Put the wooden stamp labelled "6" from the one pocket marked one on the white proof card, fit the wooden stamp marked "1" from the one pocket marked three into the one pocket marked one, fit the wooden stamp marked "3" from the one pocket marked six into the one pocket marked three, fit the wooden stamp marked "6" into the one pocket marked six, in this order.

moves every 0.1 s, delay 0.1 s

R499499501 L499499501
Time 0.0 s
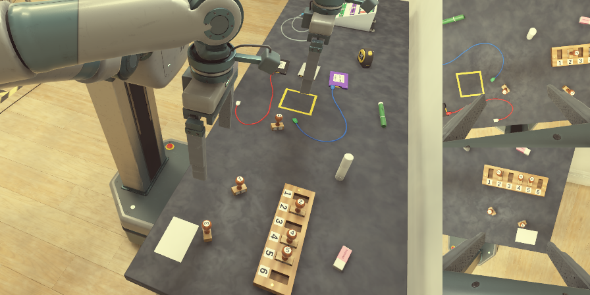C548 R498614353500600500468500405128e414554337 L559622424500600500467500405128e569581504

B499503505
B496510517
B491519533
B487528548
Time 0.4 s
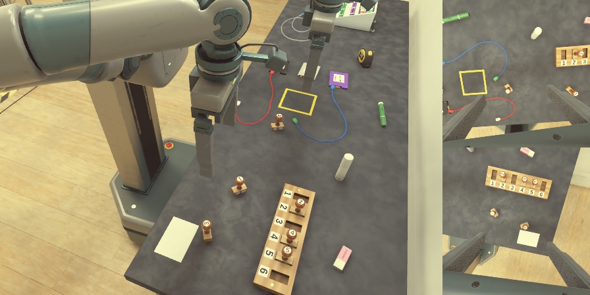C548 R502615357500600501471501404128e417554339 L560623430500600501471501404128e569581509

L500498507 B484535560
B481539566
R499499501 B480540568
B482537565
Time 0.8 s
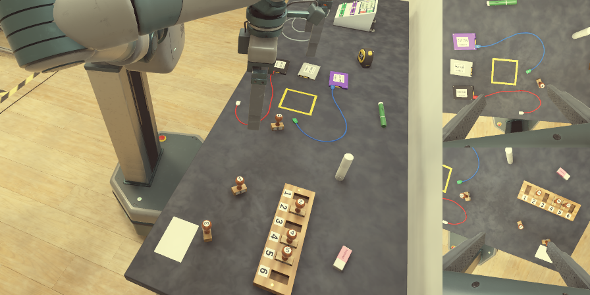C548 R523614389500600500489500401128e441553353 L567623472500600500489500401128e562581547

B484533558
B487527547
B492518533
B497508516
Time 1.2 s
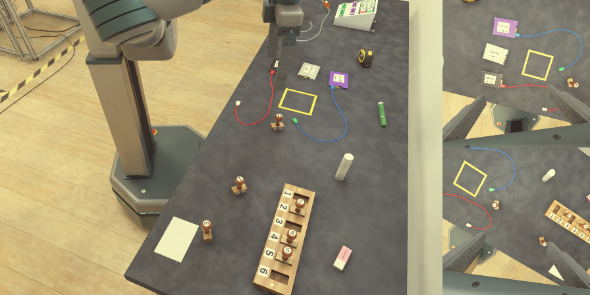C548 R535614419500600500505500400128e462554372 L566622508500600500504500400128e547581583

hold
hold
hold
hold
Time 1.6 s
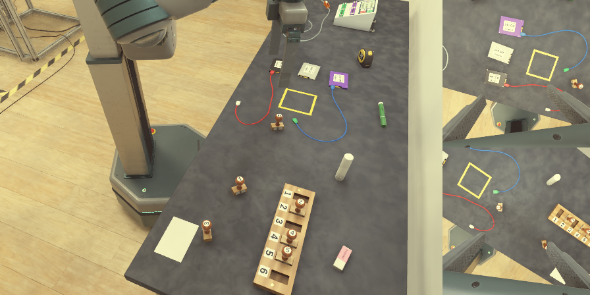C548 R537615420500600500506500400128e466554375 L566623510500600500506500400128e545581589

hold
hold
hold
hold
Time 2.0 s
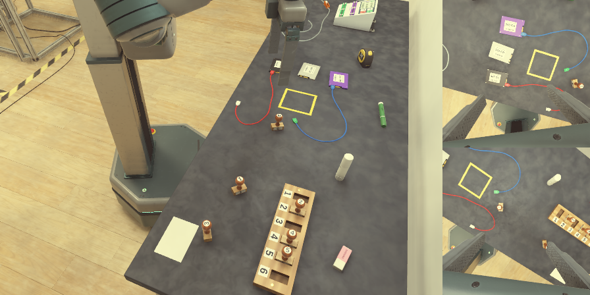C548 R537614422500600500506500400128e466553375 L566622511500600500506500400128e545581589

hold
hold
hold
R500504504500505500460
R502510507500510500460
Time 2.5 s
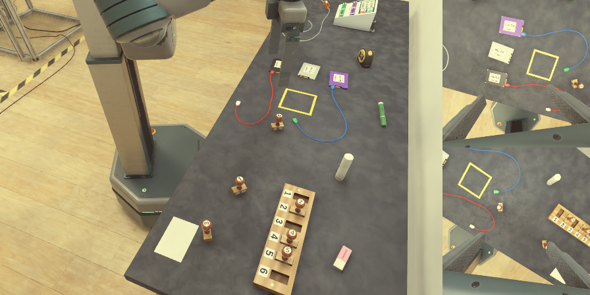C548 R537614421500600500506500400128e465554375 L566622511500600500506500400128e545581589

R505517511500516500460
R507523515500521500461
R508528517500524500500
R509531519500526500500
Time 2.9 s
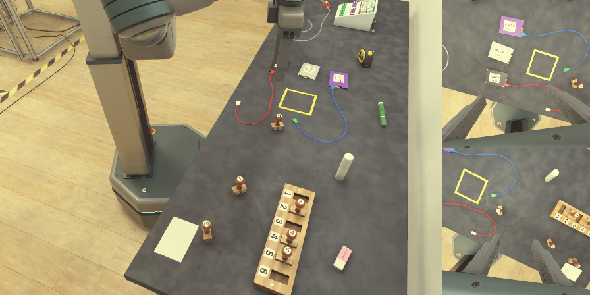C548 R538619424500600500492500400051e468552377 L566622510500600500506500400128e545581589

R509533520500526499500
R509535520500526499500
R509535519500526499500
R509536519500526499500
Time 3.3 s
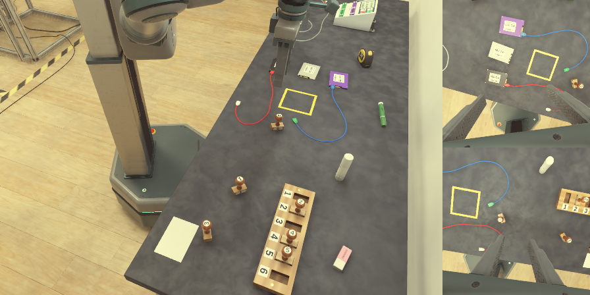C548 R542630430500600500463500407050e474548381 L566622510500600500506500400128e545581589

R509536519500526499500
R508537518500526500500
R507537517501526500500
R507537516501526499500
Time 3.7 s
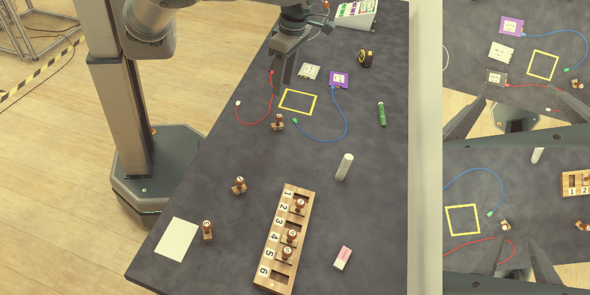C548 R545642436500600499438499422050e482544386 L566622510500600500506500400128e545581589

R506538515500526499500
R506538514500527499500e532509511
R505538513500527499500e533513509
R504538511501526499500e530520503
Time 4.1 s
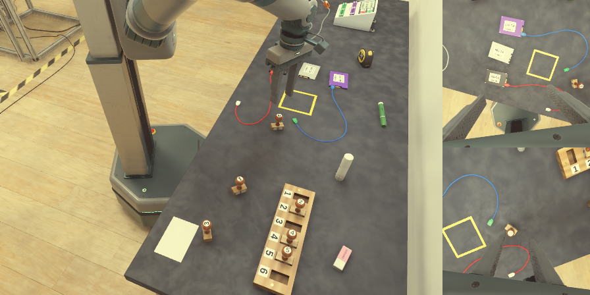C548 R547654440500600499418499443050e492544392 L566622510500600500506500400128e545581589

R503536508501526499500e527521501
R501531506500525500500e523518501
R500523504500523500500e518512503
R500516503500518500500e513506505
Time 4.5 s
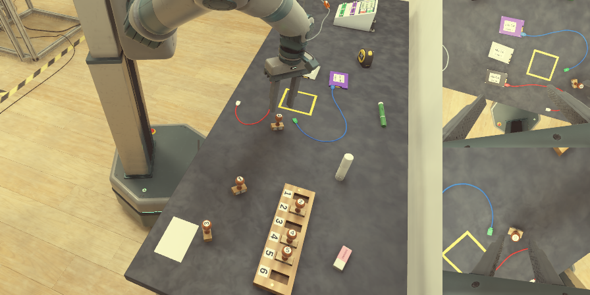C548 R549666443500600500405500469050e501549393 L566622510500600500506500400128e545581589

R499509501500512499500
R499504501
hold
hold
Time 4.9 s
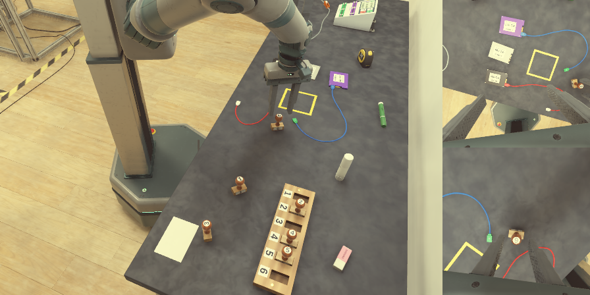C548 R549671443500600500401500485050e503550394 L566622511500600500506500400128e545581589

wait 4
R498498501
hold
hold
hold
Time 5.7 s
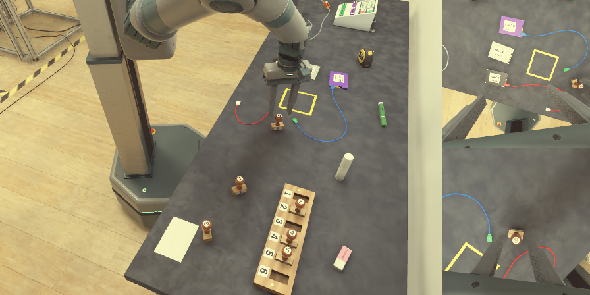C548 R549671443500600500401500486050e503550394 L566622510500600500506500400128e545581589

hold
R499504501
R499511501
R499518501e512517496
R499521501500500500488e513524492
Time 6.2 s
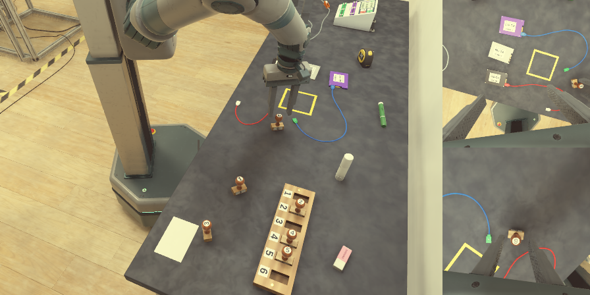C548 R549673443500600500401500486050e504551395 L566622510500600500506500400128e545581589

R500519501e511523491
R500514501
R499508501
hold
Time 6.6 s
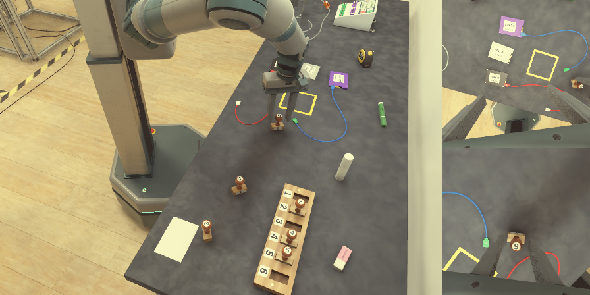C548 R549679443500600500401500486048e507557392 L566622510500600500506500400128e545581589

hold
R499499501500500500481
R499499500
hold
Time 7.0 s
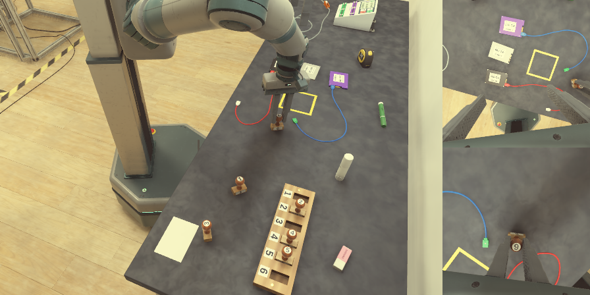C548 R549680444500600500401500486024e508558392 L566622511500600500506500400128e545581589

hold
R499499501500500500495
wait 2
R499488501
R498477500
R496463497500501500500
